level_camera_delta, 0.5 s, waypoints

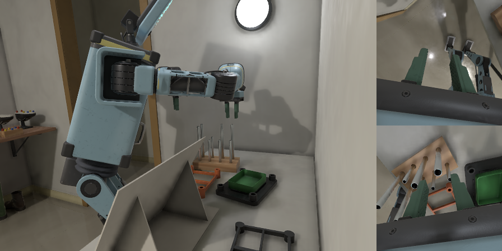R 207 190 1152, 0 100 0, 78 0 -63, 36. L -81 163 1401, 0 100 1, 27 1 -96, 36. Base. Camera 1176, -1 19 98, 100 6 0

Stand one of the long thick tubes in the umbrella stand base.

R500565502500500500500 L500500500 B500500500
